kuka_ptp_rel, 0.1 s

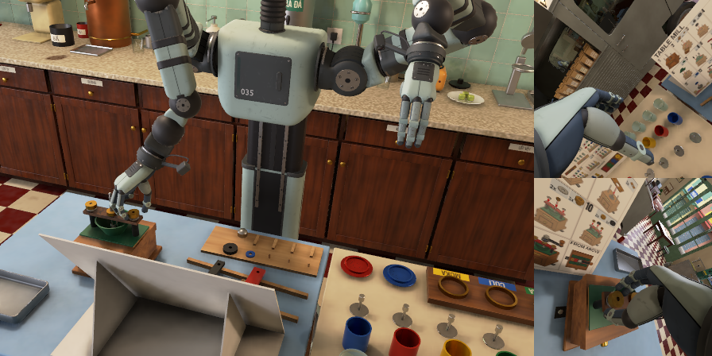R joints 132 -3 24 121 47 8 57, 464 -194 161, -1 0 -100, 73 -68 -1, 32, tips 13 17 104, 20 61 105, 5 62 105, -8 34 56. L joints 170 61 47 110 79 -17 -47, 438 345 444, 0 0 -100, -100 0 0, 81, tips 13 10 103, 18 -89 104, 3 -89 105, -11 -90 102. Torso joints 814. Base. Camera 1241 282 776, -84 -19 -51, -25 97 6

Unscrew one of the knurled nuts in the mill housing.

R: PTP_REL {A1 -2.03, A2 -1.47, A3 0.81, A4 -5.64, A5 3.61, A6 -9.46, A7 6.78}
